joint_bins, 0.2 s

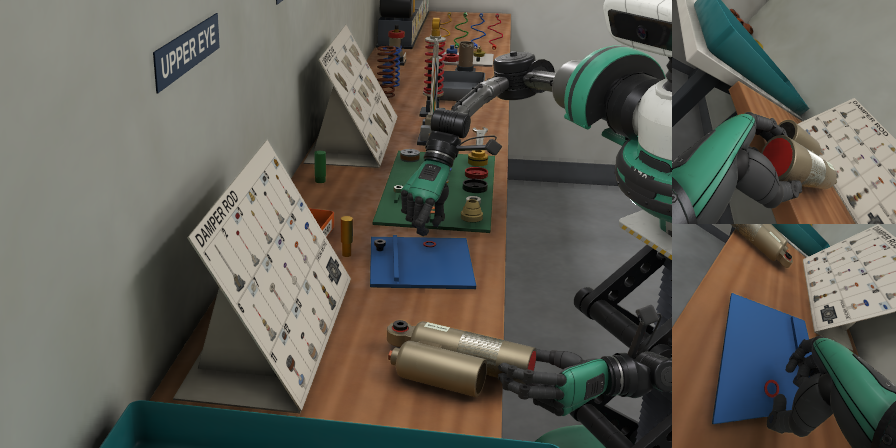R joints 39 85 -36 130 77 -49 4, 446 -231 35, 2 -1 -100, 77 64 1, 20, tips 17 22 106, 17 71 107, 7 44 75, -10 40 66, -22 39 60. L joints -13 25 2 117 4 0 110, 521 235 26, 69 -72 1, -72 -69 -1, 49, tips 15 -14 124, 24 -79 125, 6 -77 125, -10 -41 57, -21 -40 52. Torso joints 173. Base. Camera 1161 1252 767, -30 -87 -40, -94 33 0

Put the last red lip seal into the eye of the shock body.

127 126 127 126 128 128 127 54 128 128 128 128 128 128 128 128 128 128 128 128 128 128 128 128 128 128 128 128 128 128 91 128 128 128 128 128 128 128 128 128 128 127 127 128 128 128 128 128 128 128
